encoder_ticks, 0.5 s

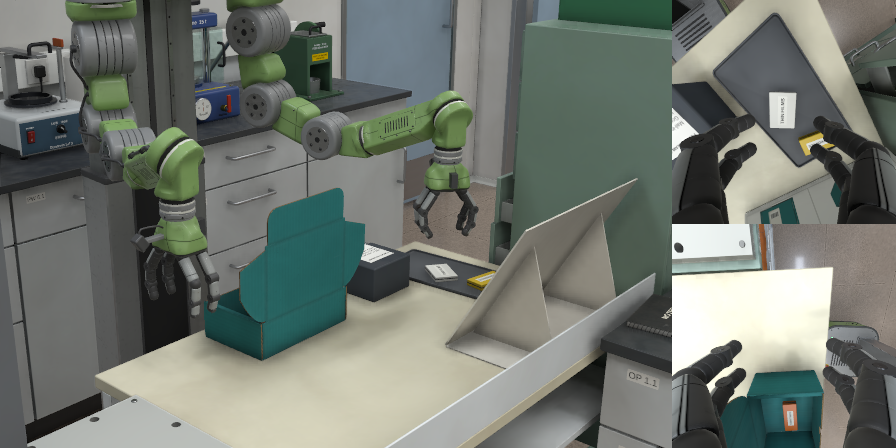R joints 17 -5 78 37 125 141 -75, 519 -332 956, 0 0 -100, -100 -6 0, 94, tips 18 -55 147, 18 55 147, -18 54 146, -18 -55 147. L joints 16 8 51 54 120 148 -16, 547 326 933, 0 0 -100, 50 86 0, 64, tips 18 40 147, 18 -40 147, -18 -40 146, -18 40 147. Torso joints 737. Base. Camera 1780 -1162 1607, -69 65 -33, 69 73 0
2243,1992,2932,2467,3475,3651,1190,94,18,-55,147,18,55,147,-18,54,146,-18,-55,147,2226,2139,2627,2662,3416,3731,1866,64,18,40,147,18,-40,147,-18,-40,146,-18,40,147,737,0,0,2048

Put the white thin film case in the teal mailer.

2243,1991,2932,2467,3475,3651,1189,94,18,-54,147,18,55,146,-18,55,146,-18,-55,147,2222,2168,2433,2722,3564,3528,2019,65,18,40,147,18,-40,147,-18,-41,146,-18,41,147,737,0,0,2048
